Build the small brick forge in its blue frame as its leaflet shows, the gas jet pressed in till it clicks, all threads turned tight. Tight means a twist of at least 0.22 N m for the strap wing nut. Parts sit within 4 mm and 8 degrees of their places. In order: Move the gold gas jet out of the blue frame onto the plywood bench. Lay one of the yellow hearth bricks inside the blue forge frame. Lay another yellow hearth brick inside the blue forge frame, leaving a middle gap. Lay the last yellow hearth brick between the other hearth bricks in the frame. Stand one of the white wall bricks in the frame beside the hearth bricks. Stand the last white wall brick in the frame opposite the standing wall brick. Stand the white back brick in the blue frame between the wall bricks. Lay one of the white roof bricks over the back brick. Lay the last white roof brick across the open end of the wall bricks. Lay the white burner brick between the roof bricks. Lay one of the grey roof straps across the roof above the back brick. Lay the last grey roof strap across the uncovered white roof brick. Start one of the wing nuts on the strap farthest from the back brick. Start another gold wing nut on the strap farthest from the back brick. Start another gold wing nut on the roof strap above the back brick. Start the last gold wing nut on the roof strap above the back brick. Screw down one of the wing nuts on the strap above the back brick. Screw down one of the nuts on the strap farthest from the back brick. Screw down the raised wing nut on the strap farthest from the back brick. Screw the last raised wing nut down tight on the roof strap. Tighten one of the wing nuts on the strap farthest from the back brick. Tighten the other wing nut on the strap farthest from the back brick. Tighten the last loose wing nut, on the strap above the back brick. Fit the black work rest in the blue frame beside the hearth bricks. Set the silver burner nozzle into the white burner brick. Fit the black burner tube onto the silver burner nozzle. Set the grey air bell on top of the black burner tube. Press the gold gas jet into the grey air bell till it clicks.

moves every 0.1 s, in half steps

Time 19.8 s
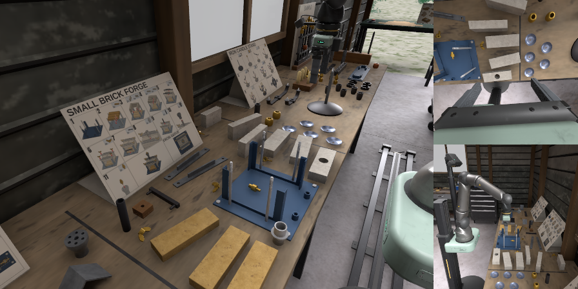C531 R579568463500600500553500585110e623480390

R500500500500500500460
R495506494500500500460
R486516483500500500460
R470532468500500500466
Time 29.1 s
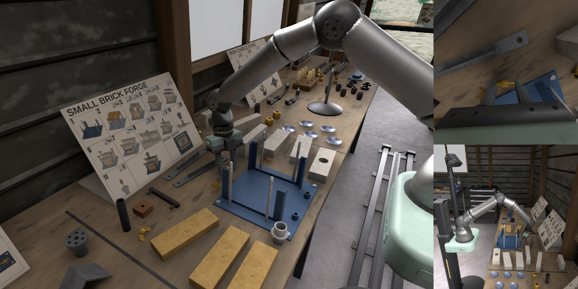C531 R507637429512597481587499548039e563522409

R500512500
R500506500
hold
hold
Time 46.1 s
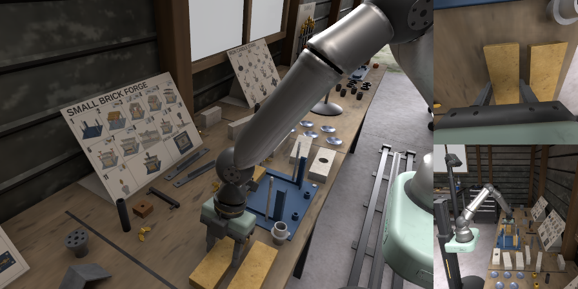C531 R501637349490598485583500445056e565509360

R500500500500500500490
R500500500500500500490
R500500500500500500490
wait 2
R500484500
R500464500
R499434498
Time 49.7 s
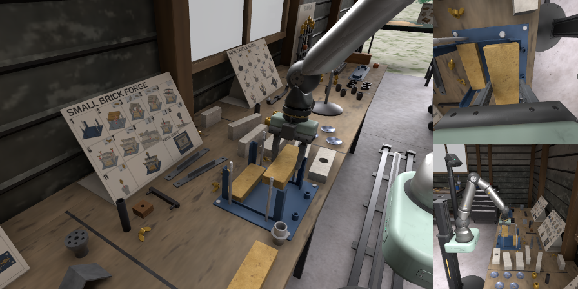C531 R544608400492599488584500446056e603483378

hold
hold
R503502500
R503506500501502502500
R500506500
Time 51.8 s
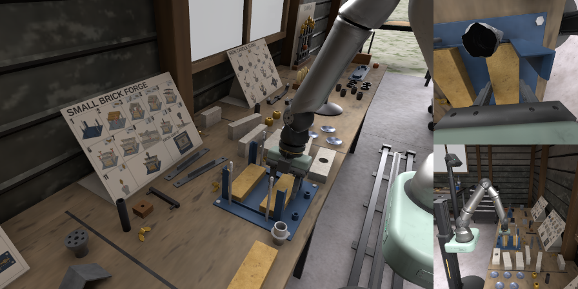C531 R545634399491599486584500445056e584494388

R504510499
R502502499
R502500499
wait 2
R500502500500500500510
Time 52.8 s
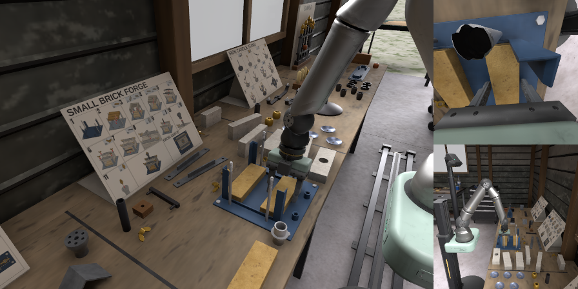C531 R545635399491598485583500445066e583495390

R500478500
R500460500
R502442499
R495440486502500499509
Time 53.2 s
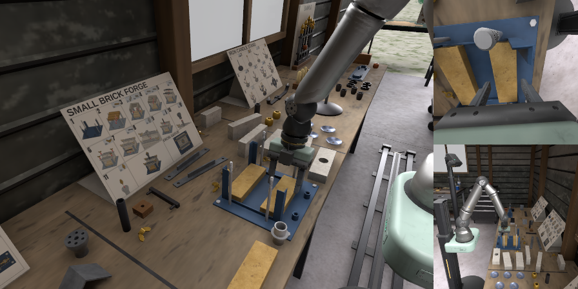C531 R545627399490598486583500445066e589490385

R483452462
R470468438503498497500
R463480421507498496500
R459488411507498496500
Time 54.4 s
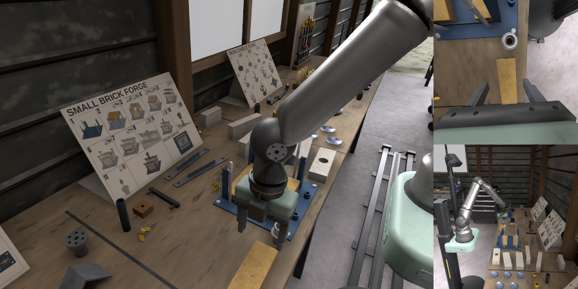C531 R521617346499600498585500448075e586494350

R474514440504500499500
R484518463
R493516485500500500500
R497510497
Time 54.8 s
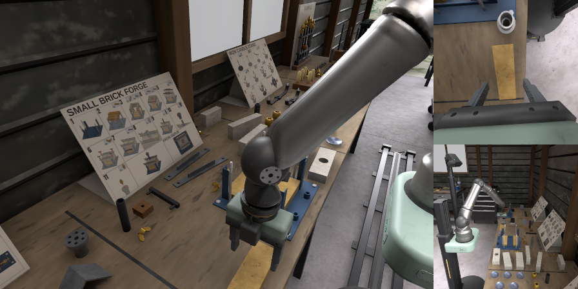C531 R517620337500600500585500448075e582499344

hold
hold
hold
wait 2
R500512500
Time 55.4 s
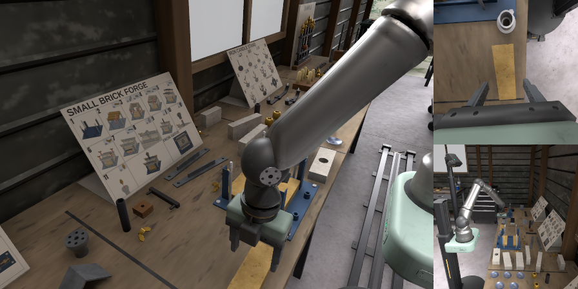C531 R517621337500600500585500448075e582499343

R500524500
R498540501
R500548503
R500546500
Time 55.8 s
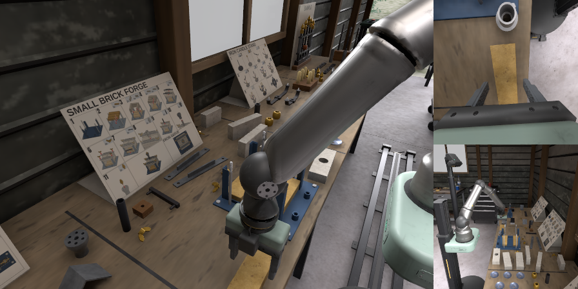C531 R517627337500600500585500448075e578503342

R500534500
R500522500
R500512500
R500506500499500498500
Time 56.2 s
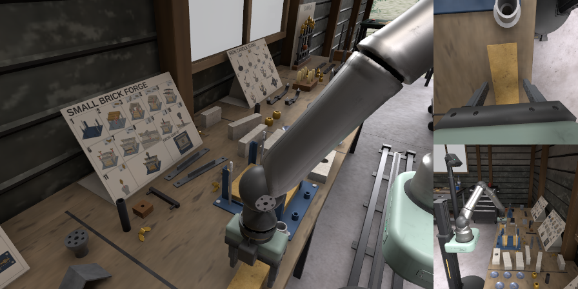C531 R517634337500600500585500448075e575506341

hold
hold
R502498499500500500486
hold
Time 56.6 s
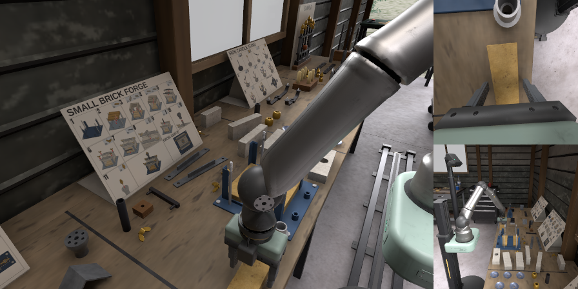C531 R517634337500600500585500448062e574506342

R500500500
hold
R500500500500500500460
R500500500500500500460
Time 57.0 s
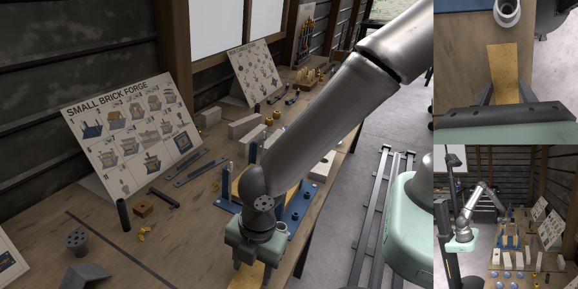C531 R517634337500600500585500448056e574506342

R500500500500500500490
R500500500500500500490
R500500500500500500490
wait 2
R500484500
R500462500
R500428500
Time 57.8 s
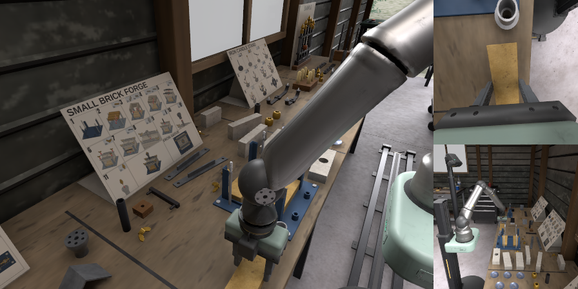C531 R517629337501600500585499448056e576504342

R500402500
R500390503
R499390508501500502500
R505400530
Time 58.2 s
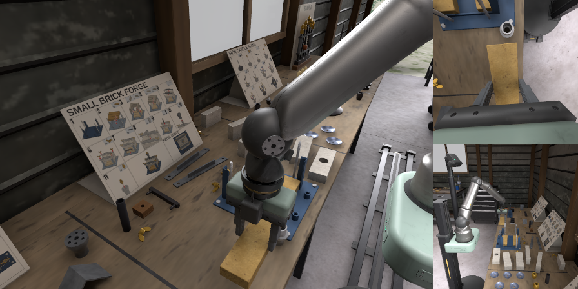C531 R517606338500600500585500448056e588494346

R512412553501500502500
R517436578501502502500
R522458592503502503500
R524476601503502503500
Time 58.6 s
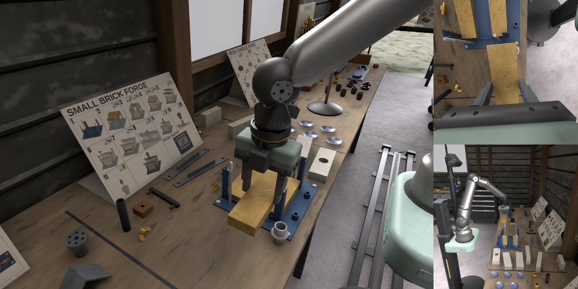C531 R521593356498600502585503447056e598487356

R525486605501500504500
R524490607504500505500
R524490607504502505500
R527492604503502503500
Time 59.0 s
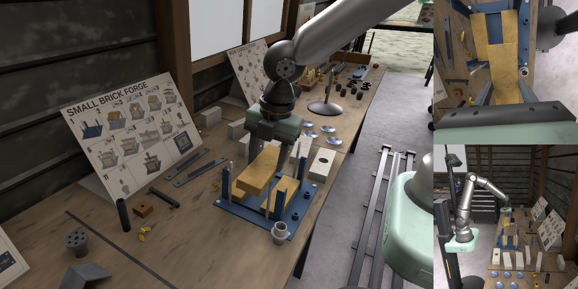C531 R527592380495600503584506446056e604483364

R525496605503502503500
R523508602503502503500
R523526597503502503500
R517554575503502503500
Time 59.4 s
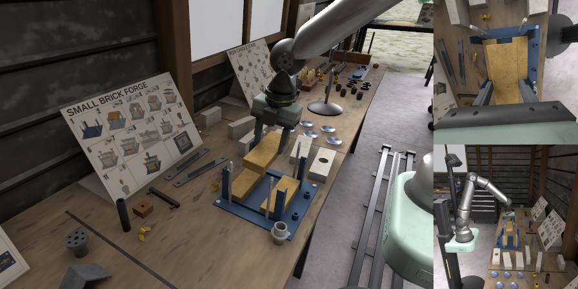C531 R532596402492600505583509445056e604483370

R511580549
R504596523501500502500
R502598506
R502582499
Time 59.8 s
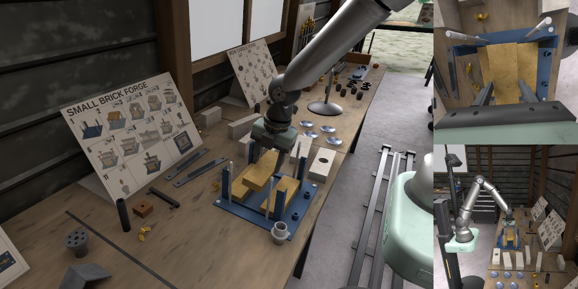C531 R533615407491599506583511445056e590489373

R500560497
R500534497
R502518499
hold
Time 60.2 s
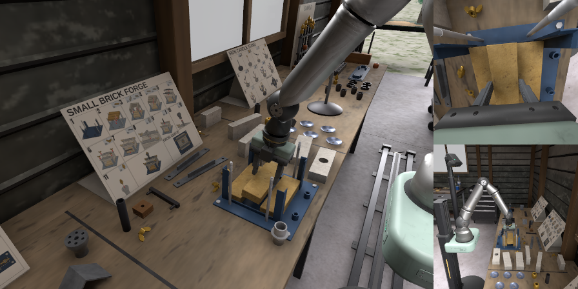C531 R533625407491599506583510445056e583493375

hold
hold
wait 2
R500500500498500501500
R501504502
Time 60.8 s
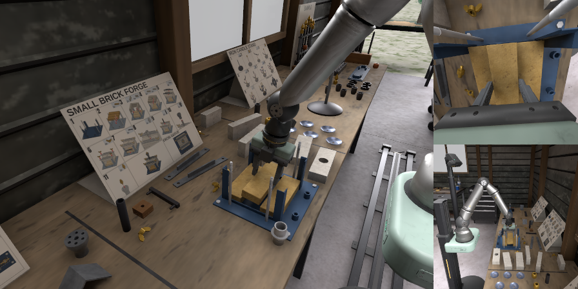C531 R533625407491599505583511445056e583493375

R501504502498500501500
R502502499
R503500497
R503500497499500498500
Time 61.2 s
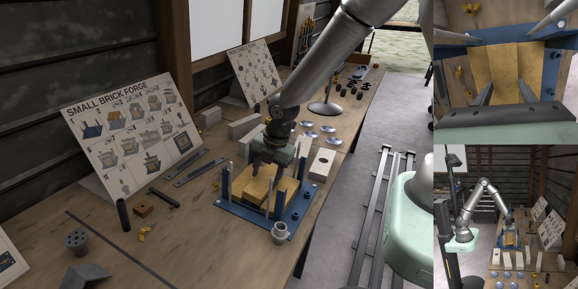C531 R533626407490599505583511445056e582493376

R502500499496500493500
R498502501492500488500
R497504503492500488500
R497506503495500491500
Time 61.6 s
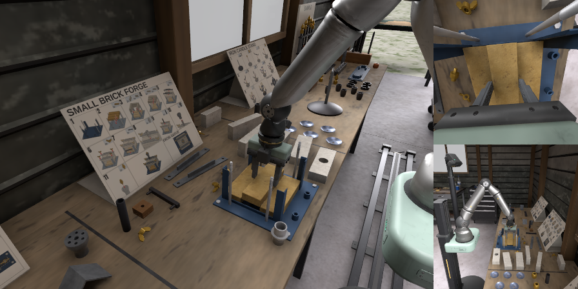C531 R533628407499600500584501445056e579496377

R498510501500500494500
R500510503503500497500
R501508502
R500504500
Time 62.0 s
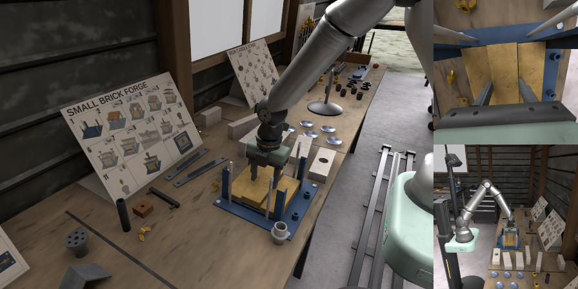C531 R533630407501600501584500445056e576498377

R499500496
R499498496
R499500498
R500502500498500501500
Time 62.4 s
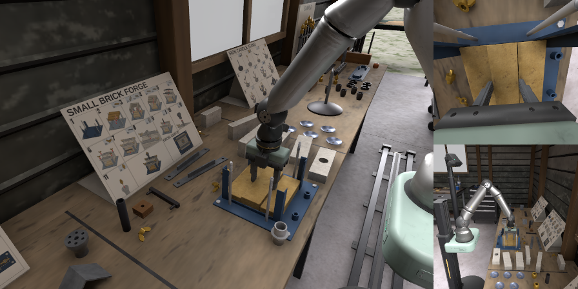C531 R533631407500600501583500445056e576498377

R500504500497500503500
R501504502
hold
hold
hold
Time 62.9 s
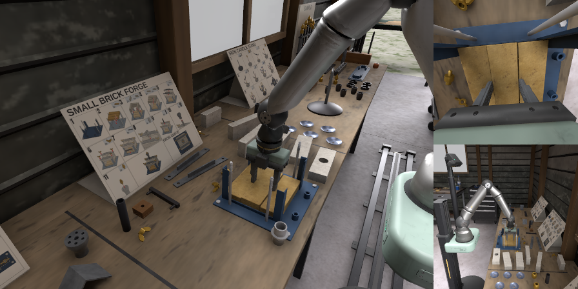C531 R533632407499600500584500445056e576498378

R500500500498500501510
hold
hold
hold
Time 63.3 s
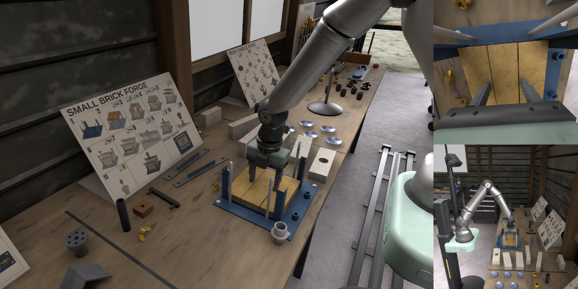C531 R533632407499600499583500445066e576498379

hold
hold
R500492500
R500476500
R500450500
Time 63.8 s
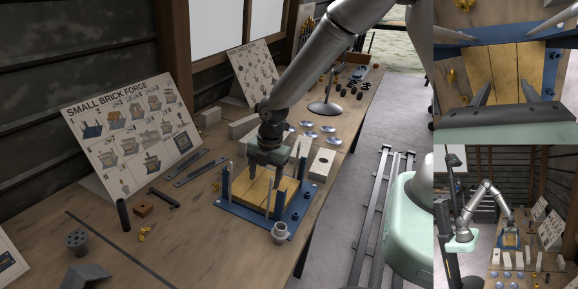C531 R533628407499600499584500445066e577497378

R500422500
R500404503
R500398506
R500406524500500497484
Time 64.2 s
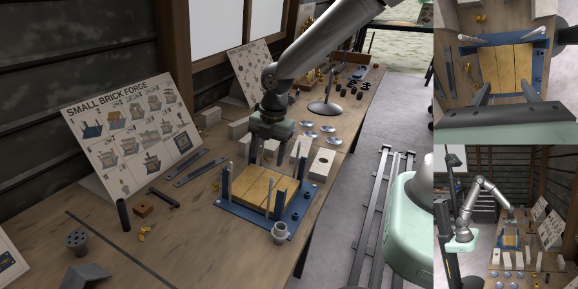C531 R533607408499600499584501445066e590489375

R499422554
R500448582500502500500
R499474599500504500500
R498494605
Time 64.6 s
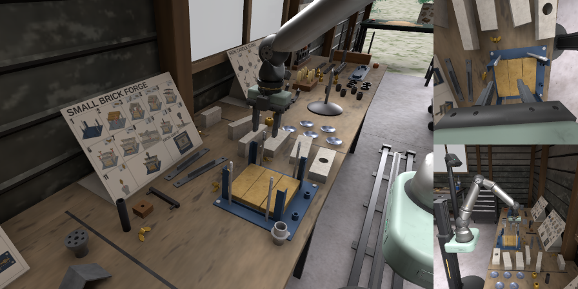C531 R533597427499600499583500444050e593488380

R498504605
R498506605502502499500
R500508606
R498512605
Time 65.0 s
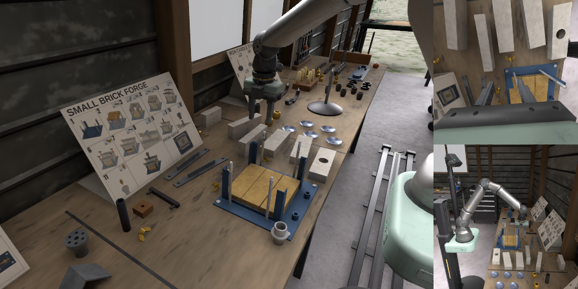C531 R533598447500600499582499443050e585494390

R500516603501502502500
R497530598
R500548588502502499500
R500556567
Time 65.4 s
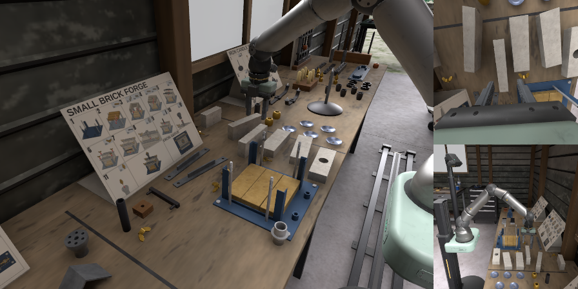C531 R533607471501600499581499442050e577504403

R499554535
R501542513
R500528503
R499514498
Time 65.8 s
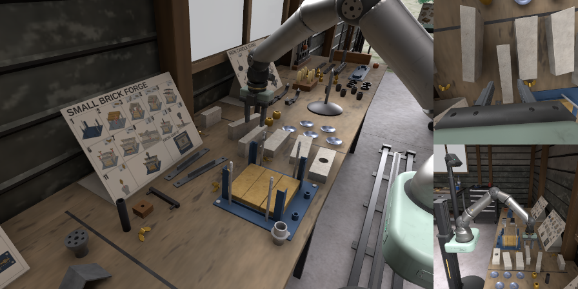C531 R532615474501600500581499442050e574509409

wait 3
R500500500
hold
hold
R500510500
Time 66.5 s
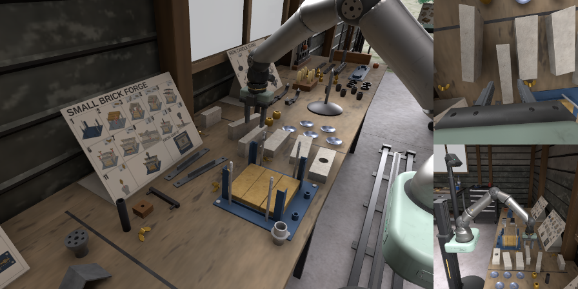C531 R532615474501600500581500442050e573509408

R500524500
R500540500
R500550500501500502500
R501546502
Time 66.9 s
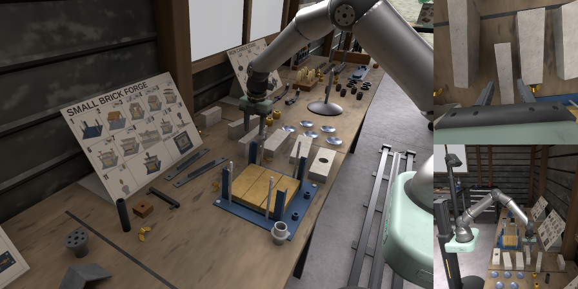C531 R532625474500600500581500442050e571513410

R500534500
R500522500498502501500
R500512500
R500506500500500500500
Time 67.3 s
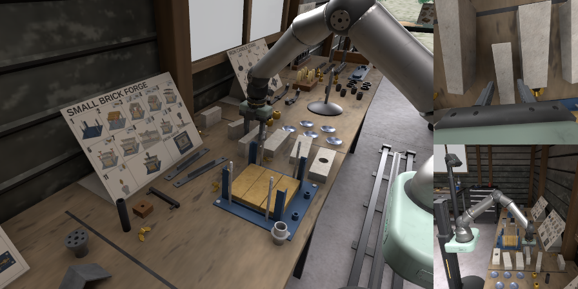C531 R532629474499600500581500441050e570515412

hold
R500500500
R501498502500500500486
hold
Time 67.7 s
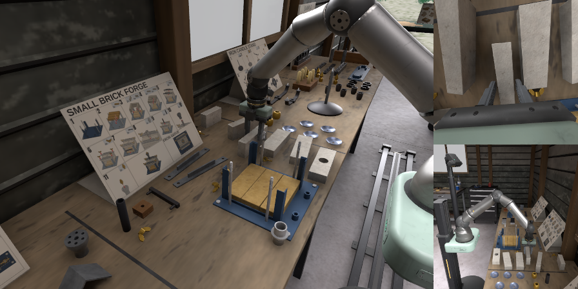C531 R532629474500600500581500441036e570515412

R500500500
hold
R500500500500500500464
hold
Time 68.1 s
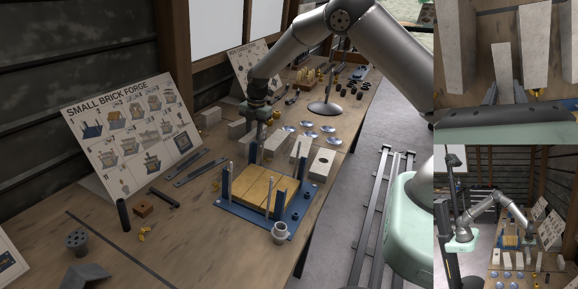C531 R532629474500600500581500441032e570515412

R500500500
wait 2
R500484500
R500464500
R500434500
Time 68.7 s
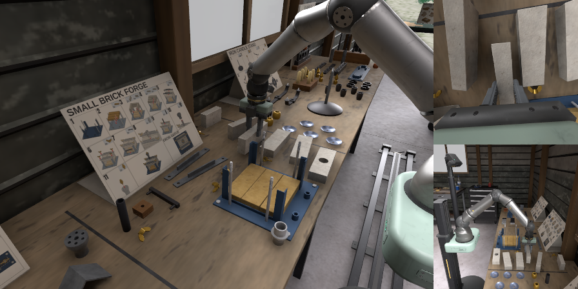C531 R532625474500600500581500441032e571514411

R500408500
R499396498
R500394494500496500500
R497400476500486500500
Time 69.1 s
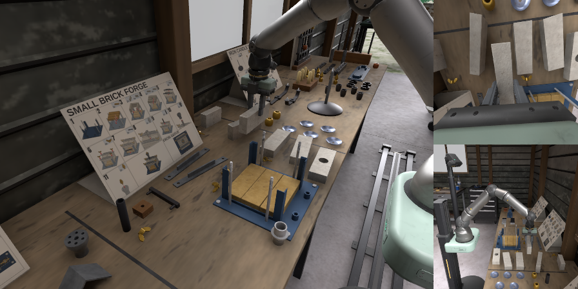C531 R532601473499600500583500444032e577504406

R495412454500474500500
R492434433502462499500
R490456416502452499500
R490476406500448500500
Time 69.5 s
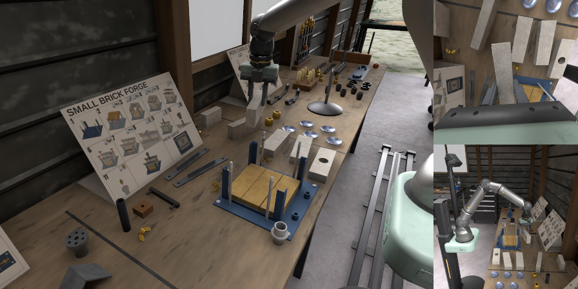C531 R530588457500600501596501472032e586495396

R491490407500446500500
R489494409501446502500
R490494406501448502500
R490494406500448500500
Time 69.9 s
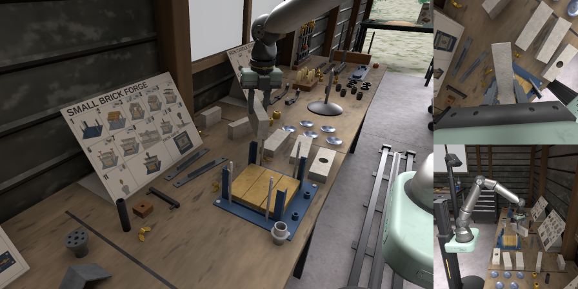C531 R528587436498600502599501513032e594488388

R490494406500448500500
R491494407502448499500
R491494407502446499500
R488496407500446500500
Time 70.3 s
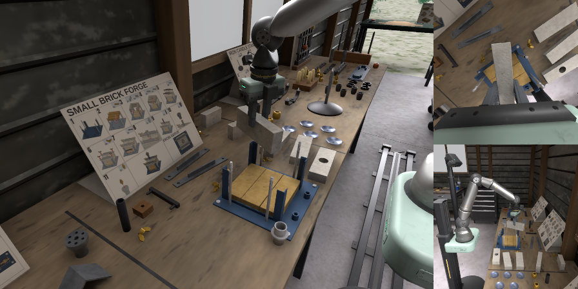C531 R526586415498600502585500552032e599485382

R488496407500448500500
R491502407500450500500
R492510414500452500500
R494526439500464500500
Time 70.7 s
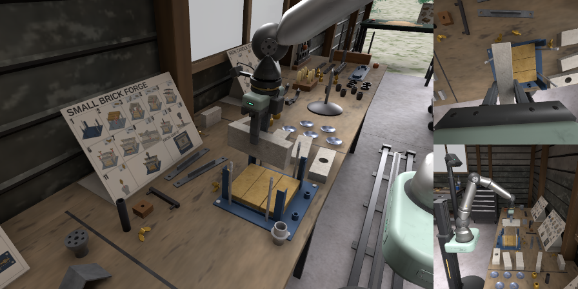C531 R524587397498600502563500578032e602484377

R495540464500480500500
R498548486500492500500
R500548497
R501534502
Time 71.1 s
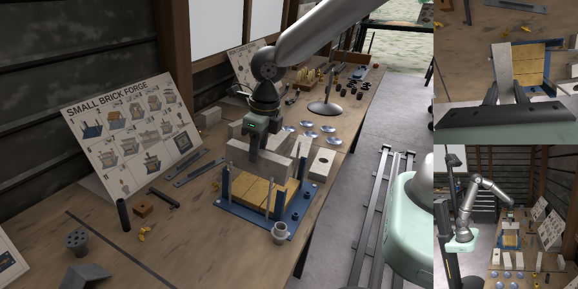C531 R524599393497600502555500583032e597486377

R500518500
R500506500
hold
hold
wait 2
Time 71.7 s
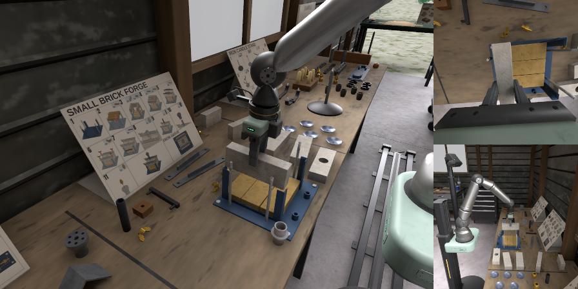C531 R524600393497600502555500583032e595486377

R500502500
R500508500
R500508500
R500504500
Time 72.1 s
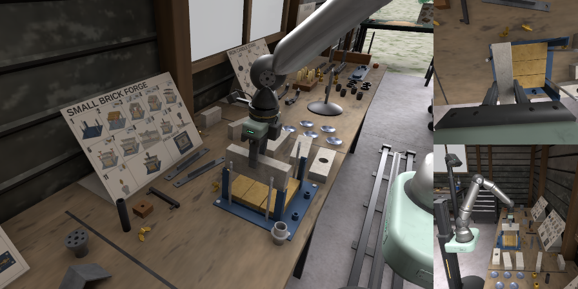C531 R524602393497600502555500583032e595487377

R502502499
R503500497
R502500499499500498500
R500502500497498497500
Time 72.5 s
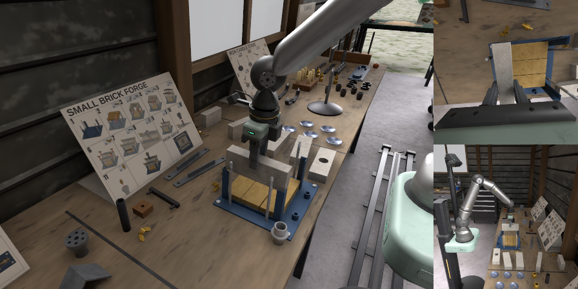C531 R524602392498600501555500583032e594487377

R498506501499500496500
R498510501499500496500e485508495
R497516500
R498526501
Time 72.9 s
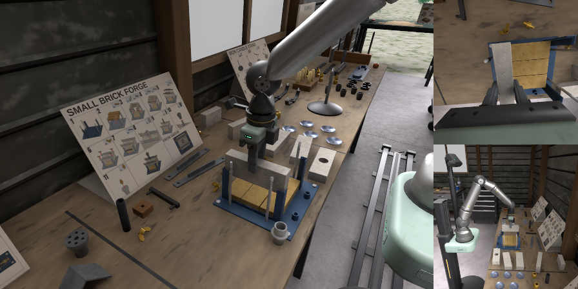C531 R523606392500600500555500584032e591488377

R500540500
R500550500
R499550498
R500544500
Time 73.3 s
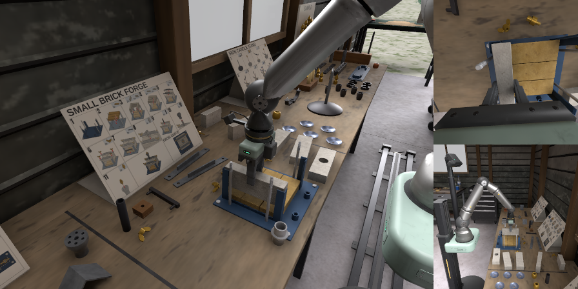C531 R523617392500600500555500584032e585492378

R500532500
R500520497
R500512497
R499508498
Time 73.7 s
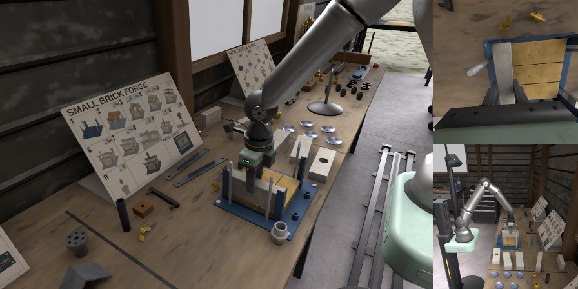C531 R523621392500600500555500584032e581494378

hold
R499502498
hold
hold
R499504498500500500510
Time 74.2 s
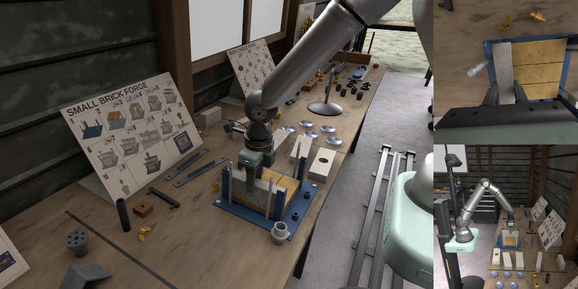C531 R523621392500600500555500583033e581495378

hold
hold
hold
R500490500
